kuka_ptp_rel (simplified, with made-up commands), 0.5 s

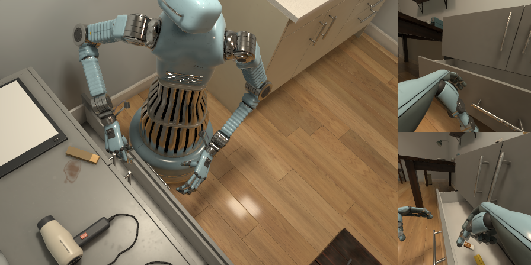R joints -19 46 -11 121 57 -24 12, 353 -179 245, -16 51 -85, 98 18 -8, 11, tips 17 64 127, 16 114 127, 7 70 81, -9 63 72, -21 61 62. L joints -1 31 -39 86 26 12 43, 378 55 132, 0 -73 -68, -100 5 -6, 108, tips 16 -23 126, 25 -155 127, 7 -155 127, -11 -156 122, -28 -156 103. Torso joints 210. Camera 1135 -75 1709, -53 10 -84, -5 99 16

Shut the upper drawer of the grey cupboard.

L: PTP_REL {A1 0.95, A2 -0.60, A3 -0.30, A4 -1.15, A5 -0.21, A6 -0.27, A7 -0.24}
